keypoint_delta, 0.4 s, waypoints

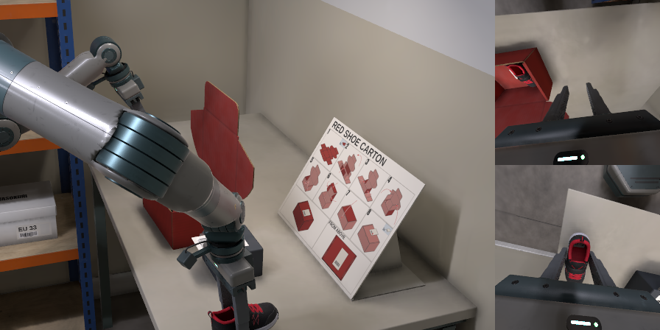R 1 848 1106, 12 99 5, -44 0 90, 54. L -259 727 1815, 38 91 18, -42 0 91, 44. Base. Camera 898, 1 42 91, 100 -3 0

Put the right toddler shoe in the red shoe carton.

R439448620542486522546494501 L500500500500500500500500500 B500500500
